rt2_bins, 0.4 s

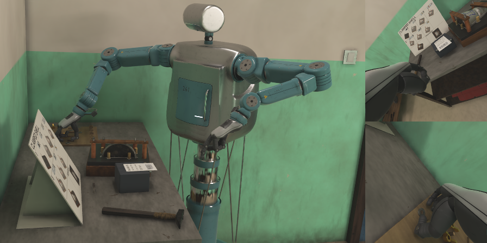R 493 -436 856, 0 0 -100, 96 -29 0, 18, tips 17 23 106, 17 70 107, 6 43 74. L 379 359 988, 0 0 -100, -95 30 0, 0, tips 33 -78 95, 29 -110 121, 5 -40 64. Base. Camera 1661 1331 1535, -72 -65 -26, -68 73 6

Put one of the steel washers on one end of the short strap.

0 128 129 121 127 129 128 207 128 128 128 128 128 128 128 128 128 128 128 128 128 128 128 255 128 128 128 128 128 128 128 128 128 128 128 128
